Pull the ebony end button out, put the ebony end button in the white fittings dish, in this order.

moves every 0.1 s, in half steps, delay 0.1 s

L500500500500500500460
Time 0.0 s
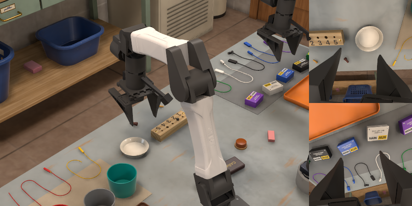C535 R609724630500600499418499443075 L489726546501600501418501443075

L508500509504506502460
L525498524510514508460
L545502544518526512500
L571510569525536517500
L588510588532544520500
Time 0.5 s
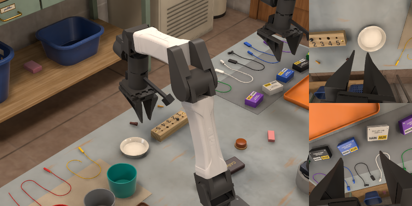C535 R609724630500600499418499443075 L491727548500600502416501446024

L591512603537546521500
L586528607536544519500
L580554605530540516500
L566562598523534514500
L547556591518526510500
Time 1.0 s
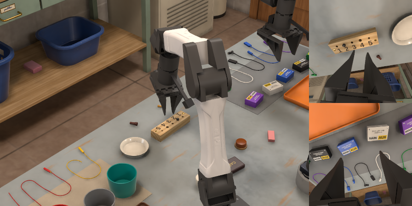C535 R609724630500600499418499443075 L508732562496599516405501469024

L528548577513518508500
L513542556
L502530537503506505500
L496514527
hold
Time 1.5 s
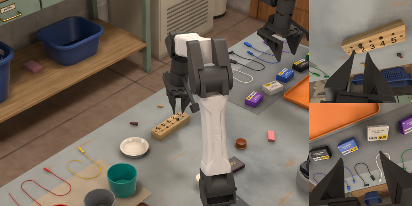C535 R609724630500600499418499443075 L514738571496598522402501478024

hold
L495506518
L496518517499502503500
L496532517494502502500
L495544515491502501500
L495550515488502500500
L496546512
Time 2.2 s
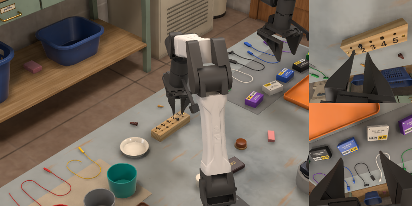C535 R609724630500600499418499443075 L514740572496598521402500478024

L495536515494502502500
L495524515497502502500
hold
hold
L495514518501502502476
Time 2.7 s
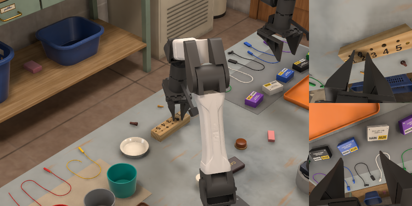C535 R609724630500600499418499443075 L514745571497599515402500478024

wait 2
L494514516
L495500510505502504500
L496474505510502505500
L496448500516502506500
L496426500524502508500
L496406500530502509500
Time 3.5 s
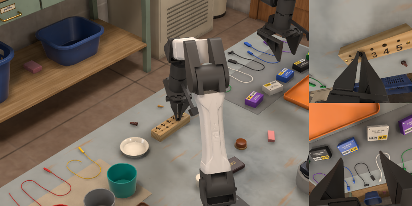C535 R609724630500600499418499443075 L514745571497599515402501478008

L498386501533502510500
L498384501533502510500
L499404498525502510500
L500442493514502507500
L501472490505502504500
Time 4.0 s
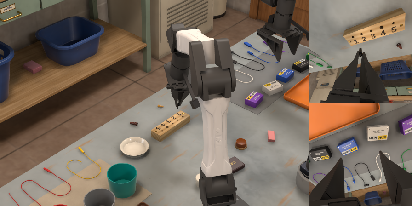C535 R609724630500600499418499443075 L514730572494595532402501478008

hold
hold
L482496476498496501500
L461502461496488500500
L436508441494478502500
L416512426493472500500
